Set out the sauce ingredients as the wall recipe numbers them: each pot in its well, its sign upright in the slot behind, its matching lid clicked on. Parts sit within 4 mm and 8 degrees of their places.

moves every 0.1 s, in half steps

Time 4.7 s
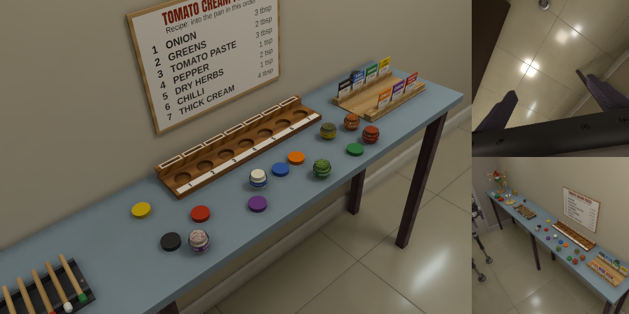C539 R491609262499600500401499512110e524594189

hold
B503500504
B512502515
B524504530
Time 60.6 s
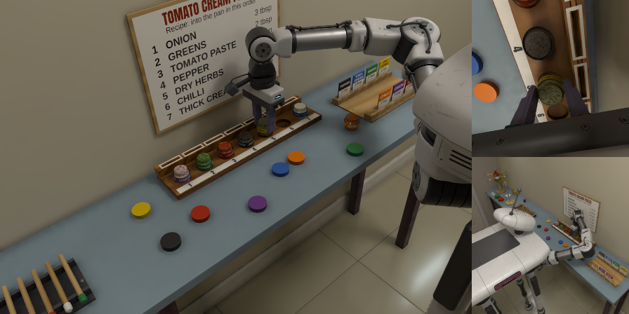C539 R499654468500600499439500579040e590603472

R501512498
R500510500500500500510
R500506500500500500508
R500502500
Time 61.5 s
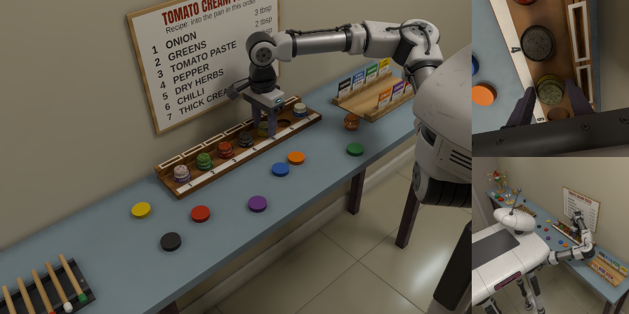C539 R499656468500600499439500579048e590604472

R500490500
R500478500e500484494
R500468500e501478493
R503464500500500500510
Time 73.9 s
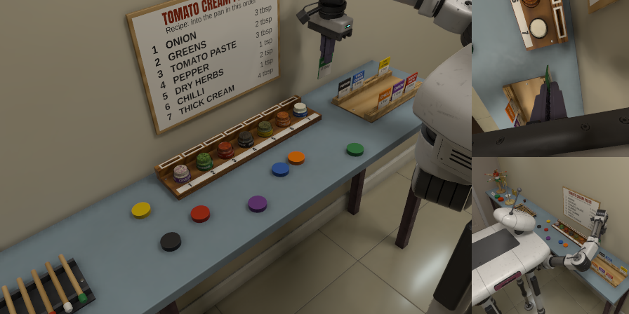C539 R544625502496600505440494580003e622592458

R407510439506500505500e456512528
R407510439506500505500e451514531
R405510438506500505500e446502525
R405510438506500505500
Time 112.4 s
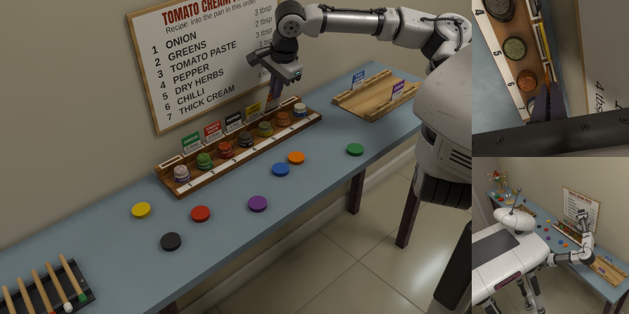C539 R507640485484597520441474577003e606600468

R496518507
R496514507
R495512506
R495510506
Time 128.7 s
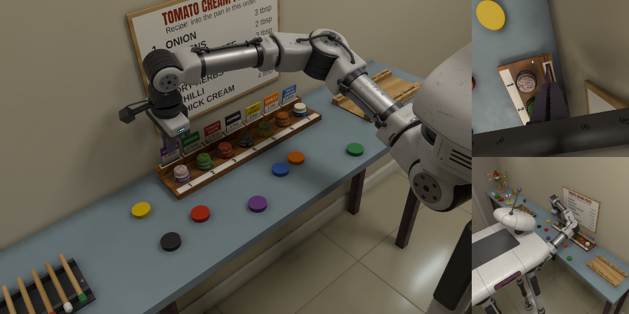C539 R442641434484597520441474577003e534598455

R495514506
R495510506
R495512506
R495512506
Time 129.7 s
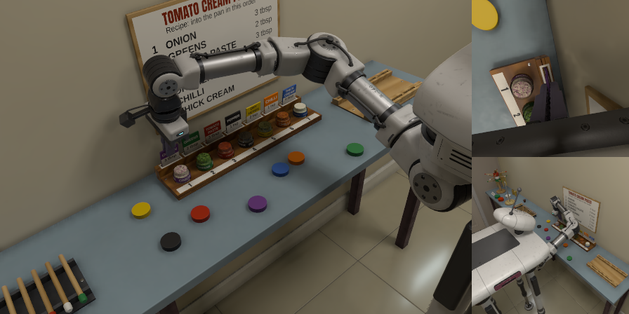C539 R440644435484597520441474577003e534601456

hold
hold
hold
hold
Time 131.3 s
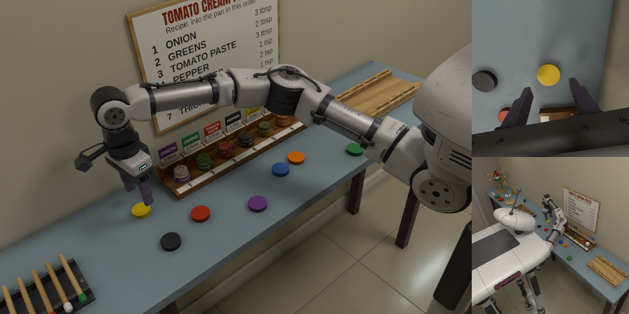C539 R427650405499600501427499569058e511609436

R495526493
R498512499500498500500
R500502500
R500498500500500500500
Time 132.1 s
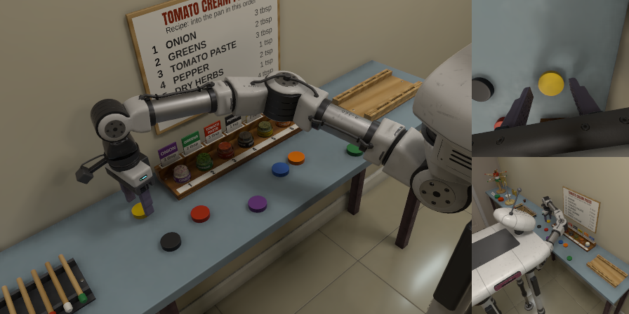C539 R426657403500600500426500568058e510612436

R497524500500500500460e503504503
R500508500500500500460e500496500
R500500500500500500460
R500500500500500500460
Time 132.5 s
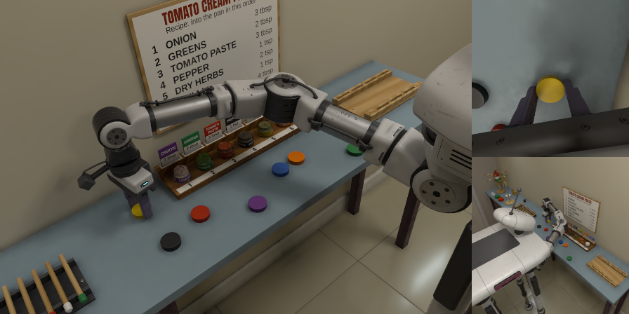C539 R426661403500600500426500568042e510613437

R500500500500500500490
R500500500500500500490
R500500500500500500490
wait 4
R500494500
R500486500
R503468503
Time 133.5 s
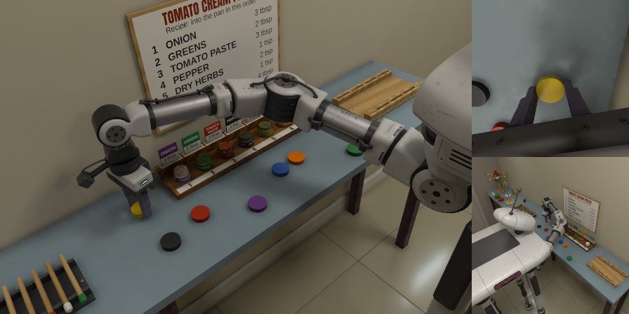C539 R426659403500600500426500568042e510612437

R508452507500502500500
R520440517500504500500
R532440528500504500500
R549450544500504500500e547468544
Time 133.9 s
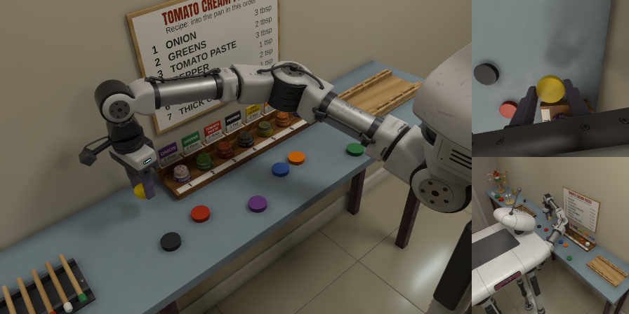C539 R431647407499600500428500569042e513608439

R564464554500504500500e560474559
R577480567500506500500e572484569
R581490571498506499500e580492570
R584496574498506499500e582496567
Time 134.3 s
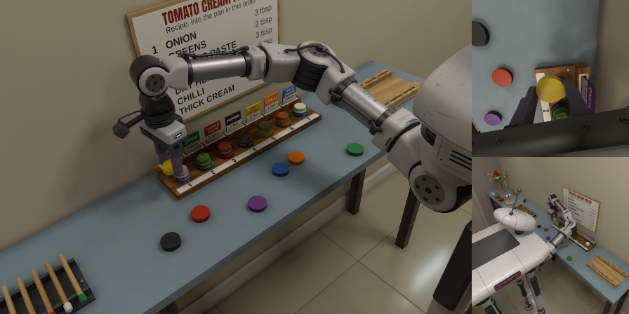C539 R446643421499600500431500572042e528603453

R585496573500506497500e587498561
R585496573500506497500e588498554
R583496573500506500500e591500548
R583496573500506500500e591502542
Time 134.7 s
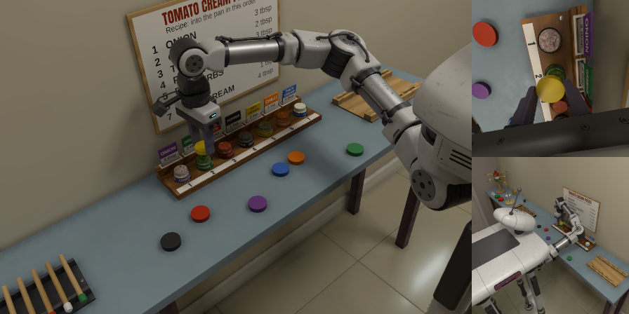C539 R464643437499600500434499575042e546603464

R584496571498506499500e593504537
R584496571500506497500
R584496574501506498500
R584496574501506498500e593502518
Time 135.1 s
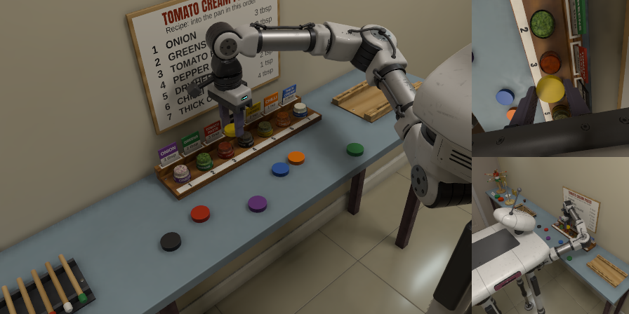C539 R481642452499600500437500578042e566604471

R584496571500506500500e600478505
R578500566e594478500
R570504559500502500500e578494499
R550512544
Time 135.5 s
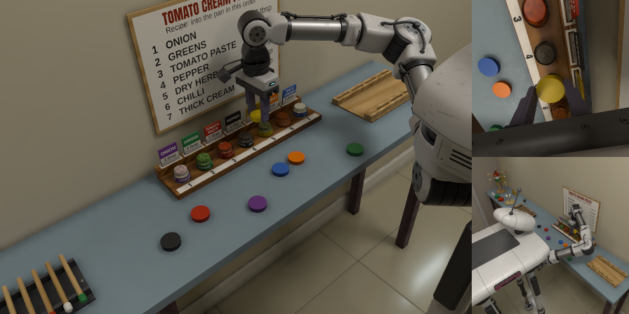C539 R497642465499600500439500579042e585602472

R530514526
R514510512
hold
hold
hold
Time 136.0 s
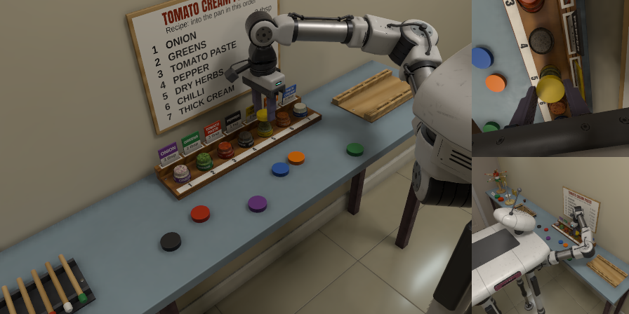C539 R500644468499600500439500579042e589604472

R497518500
R497534500
R498536499
R500526500
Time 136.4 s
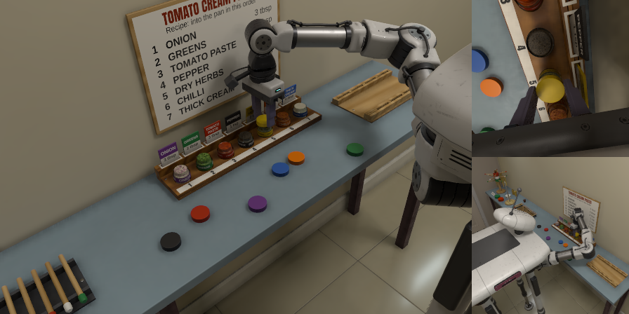C539 R499649467500600500439500579042e589606473

R500518500
R500518500
R500518500
R500522500
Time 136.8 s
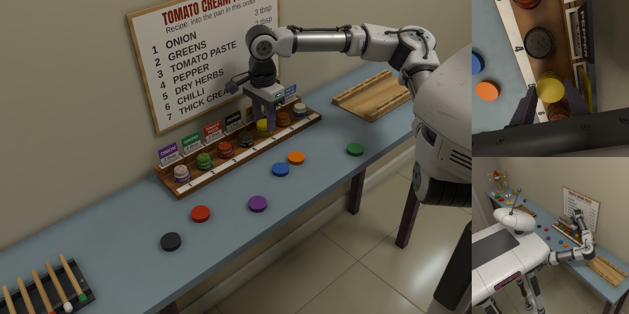C539 R499652467499600500439500579042e589608474

R500530500
R500538500
hold
R502536501
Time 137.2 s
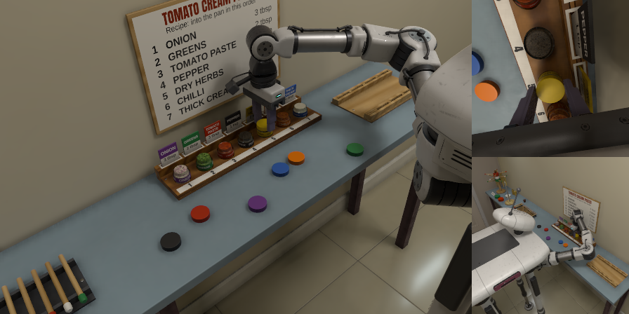C539 R499652468499600501439498579042e589609474

R502522501e500500500
R502506501
R500494500
R500484500
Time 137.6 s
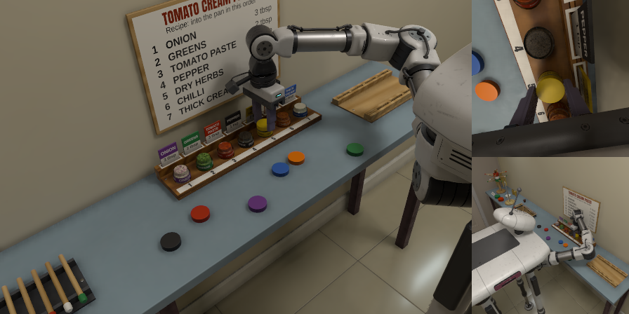C539 R499652468499600500439500579042e590607473

R500484500
hold
R500498500
hold
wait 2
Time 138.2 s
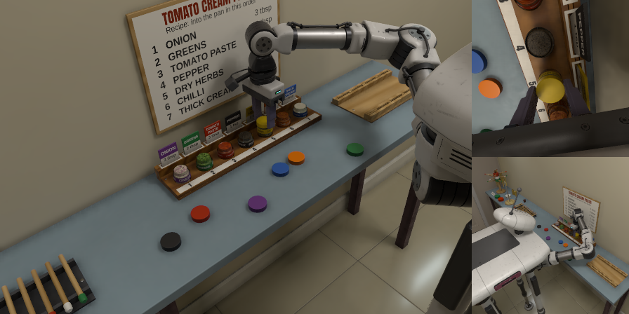C539 R499650468500600500439500579042e589607473

R500508500
R500516500500500500510
R500514500500500500508
hold
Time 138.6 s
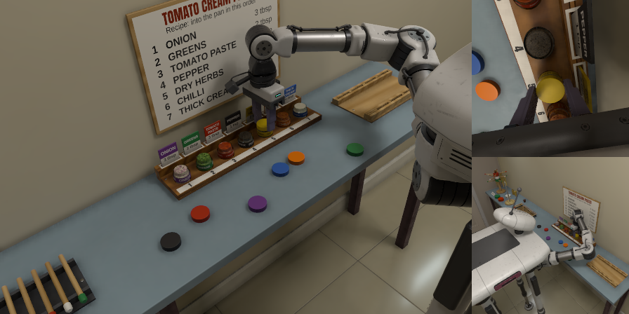C539 R499652468500600500439500579042e589608474

hold
hold
hold
R500498500
R500486500
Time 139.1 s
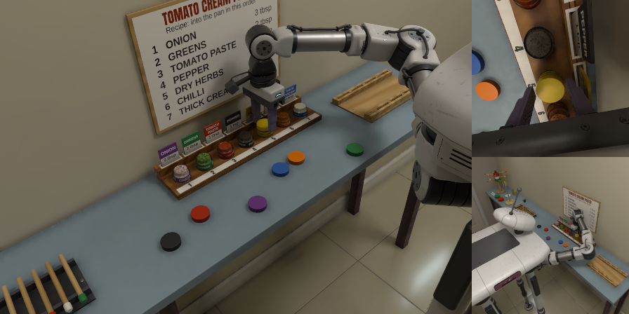C539 R499652468500600500439500579050e589608474

R503474497500500500509
R513472482500498500500
R526476464498494499500
R542484444498488499500e535484491
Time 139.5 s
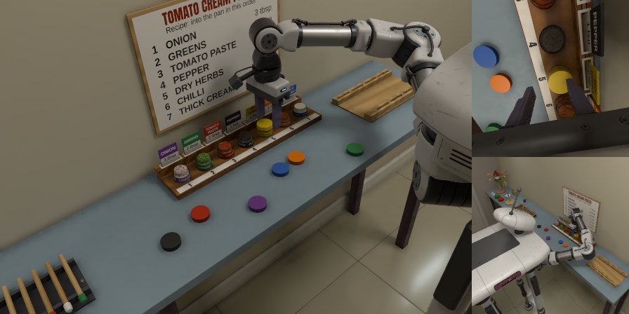C539 R503646463500600499437500578054e591606473

R554492427500486500500e543490490
R559502421500486500500e546500493
R556514424500486500500e539508495
R546532439498486499500e531514498
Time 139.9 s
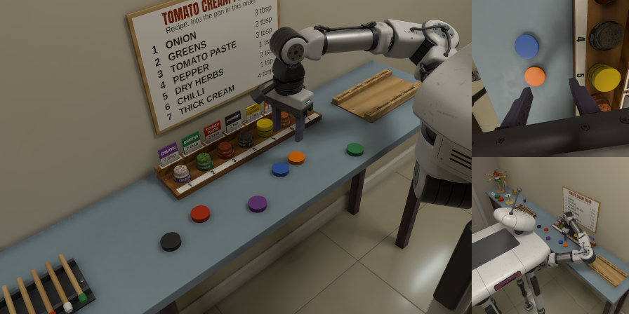C539 R515648447500600500429500570059e600605471

R533544454498490499500
R518542473498494499500
R508532488
R503516497
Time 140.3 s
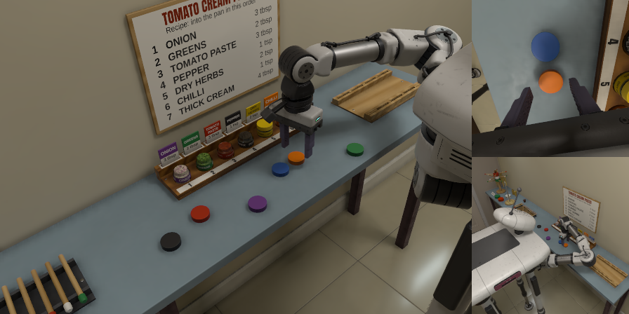C539 R518655442501600500426501568059e603608471

R500506500
hold
hold
R499520502
R499538502500500500460
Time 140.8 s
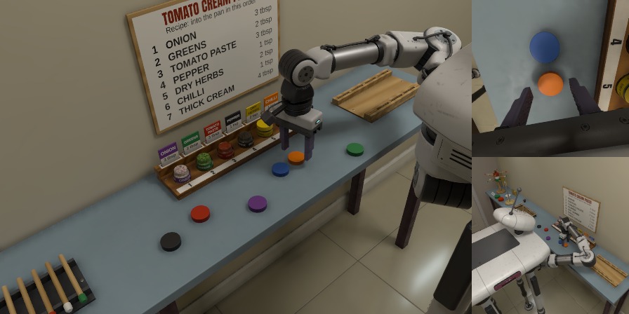C539 R518658442501600499426501568059e603609472

R500534500500500500460
R500516500502500501460
R500504500502500501460
R500502500500500500460
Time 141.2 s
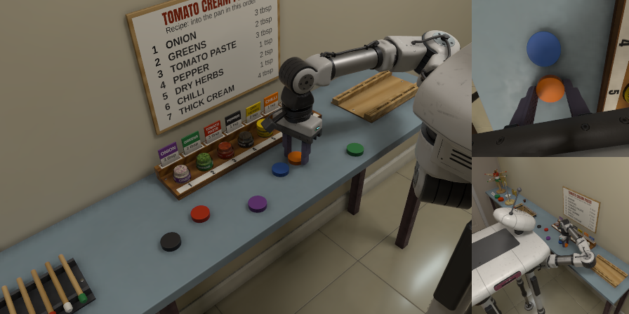C539 R518661442500600500427500568041e603611472

R500502500500500500490
R500502500500500500490
R500502500500500500490
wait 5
R500496500
R500488500
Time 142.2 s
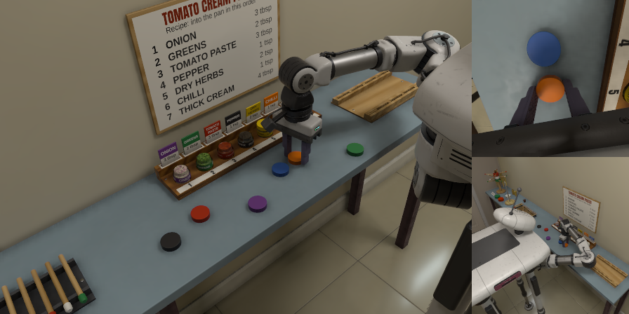C539 R518661442500600500427500568041e603611472

R500470503500502500500
R499454507500504500500
R497442521500506500500
R494438537500510500500
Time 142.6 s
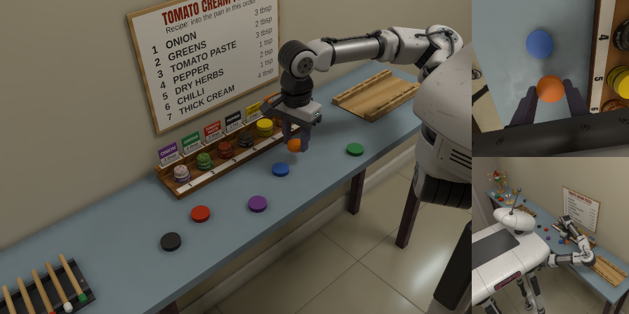C539 R517651445500600500429500570041e604608471

R491444559500512500500
R489458573500512500500
R486474589500512500500e500492497
R485484596500512500500e496494499
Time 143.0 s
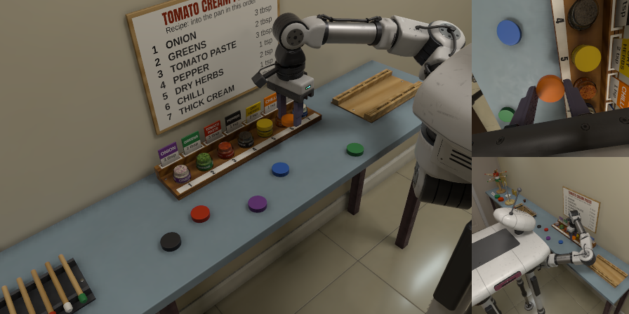C539 R515643461500600499435501576041e604605470

R485492596500510500500
R487498587502508501500
R491508561
R495512536503502500500
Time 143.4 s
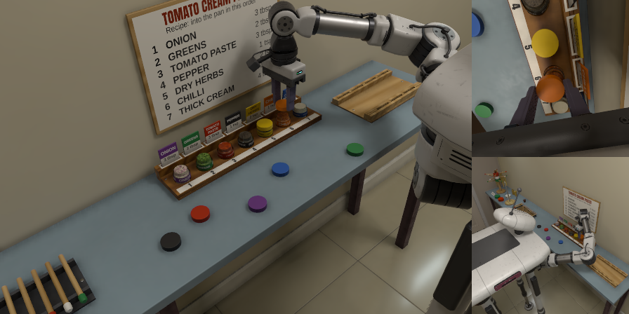C539 R513643476499600499439500579041e601606471

R498510514
R499504504
hold
hold
R498518499
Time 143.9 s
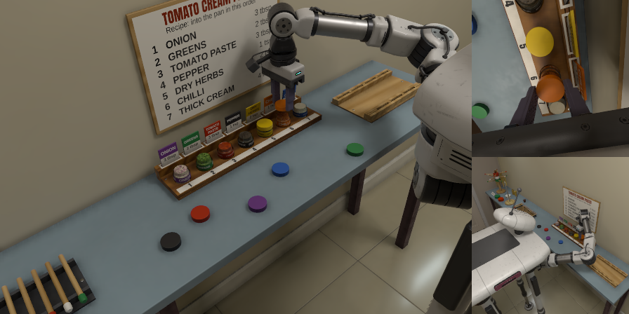C539 R513644478500600500439500579041e601607472

R498534499
R500536500
R500526500
R500518500
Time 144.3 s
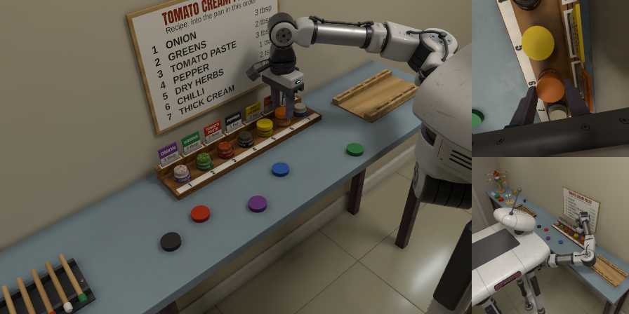C539 R512650478500600500439500580041e602610472

R500518500
R500518500
R500524500e503502500
R500530500e504508501
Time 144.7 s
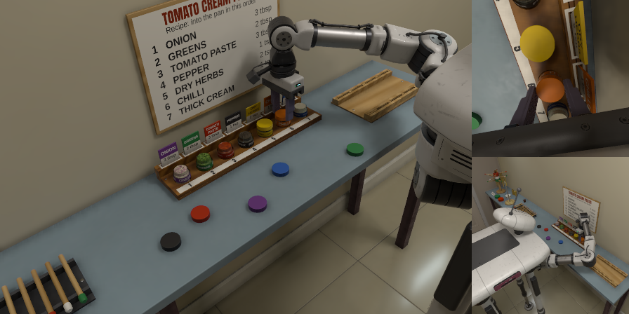C539 R512652478500600500439500579041e602611472

R500538500e503516503
Re503518503
R500536500
R500520500497500497500
